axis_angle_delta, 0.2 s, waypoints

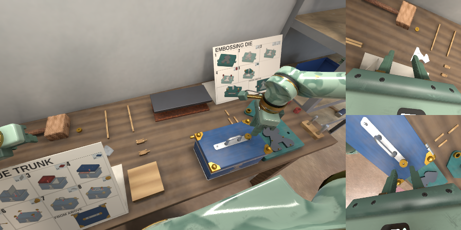R 310 -417 1009, 0 0 -100, 85 -53 0, 31. L 475 312 1072, 49 5 -87, 10 -99 0, 44. Base. Camera 100 -26 1502, 59 -21 -78, -34 -94 0

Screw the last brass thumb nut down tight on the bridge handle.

right position: 0.1 0.0 0.8; rotation: -0.05 0.86 -0.50 0.2
left position: 0.0 0.0 0.0
base: 0.0 0.0 0.0
